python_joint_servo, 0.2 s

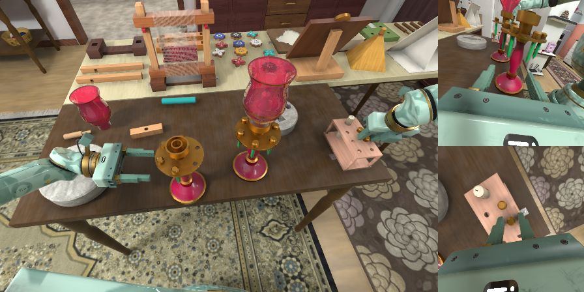R joints 83 51 -101 71 -117 58 14, 603 -402 89, 34 -2 -94, -5 -100 0, 30. L joints 26 59 -52 83 -40 72 -140, 410 235 111, 16 -98 -11, -99 -17 0, 66. Torso joints 347. Base. Camera 136 9 599, 59 7 -80, 12 -99 0
right.servo_j([1.452, 0.887, -1.756, 1.233, -2.045, 1.009, 0.237])
right.gripper.move(0.030)
left.servo_j([0.450, 1.029, -0.905, 1.445, -0.702, 1.262, -2.446])
left.gripper.move(0.066)
torso.move(0.347)
base.move(0.000, 0.000, 0.000)

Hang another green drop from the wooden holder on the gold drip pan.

right.servo_j([1.452, 0.890, -1.756, 1.238, -2.047, 1.008, 0.240])
